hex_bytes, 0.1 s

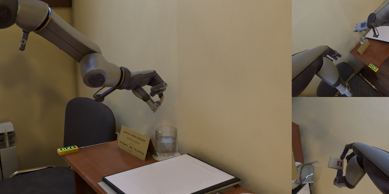R 50 270 1095, 73 68 -3, 37 -35 86, 10, tips 17 27 114, 25 76 113, 5 32 82, -11 29 72. L -357 101 1260, 0 100 0, -96 0 -27, 106, tips 17 12 136, 28 -115 137, 6 -116 138, -18 -116 134. Camera 1196, -1 22 97, 100 3 0

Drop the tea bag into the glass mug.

81E7FA84883D74279EEF2800800800800800800800800800800800800800800800800800800000800800800800800800800800800800800800
